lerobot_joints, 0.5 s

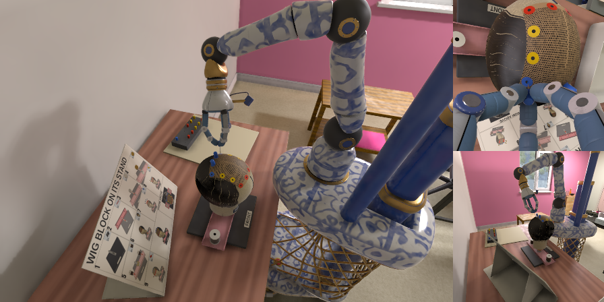R joints -31 12 -11 104 32 78 -80, 356 250 315, -34 39 -86, 7 92 39, 5, tips 0 -10 146, 9 5 146, -10 6 146. Torso joints 517. Base. Camera 51 697 823, 37 -59 -71, -84 -55 2
{"j1.pos": -31.4, "j2.pos": 11.7, "j3.pos": -10.8, "j4.pos": 104.4, "j5.pos": 31.6, "j6.pos": 78.0, "j7.pos": -80.2, "grip.pos": 4, "thumb_x.pos": 0.0, "thumb_y.pos": -10.0, "thumb_z.pos": 145.8, "index_x.pos": 8.7, "index_y.pos": 5.3, "index_z.pos": 146.4, "middle_x.pos": -10.0, "middle_y.pos": 5.7, "middle_z.pos": 145.9, "t1.pos": 517.2, "forward.pos": 0.0, "left.pos": 0.0, "turn_left.pos": 0.0}

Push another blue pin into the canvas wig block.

{"j1.pos": -33.3, "j2.pos": 10.9, "j3.pos": -9.9, "j4.pos": 105.4, "j5.pos": 30.3, "j6.pos": 75.4, "j7.pos": -77.5, "grip.pos": 14, "thumb_x.pos": 0.0, "thumb_y.pos": 13.3, "thumb_z.pos": 130.6, "index_x.pos": -20.5, "index_y.pos": -12.7, "index_z.pos": 122.2, "middle_x.pos": 18.0, "middle_y.pos": -11.4, "middle_z.pos": 123.8, "t1.pos": 517.1, "forward.pos": -0.1, "left.pos": 0.1, "turn_left.pos": 0.0}
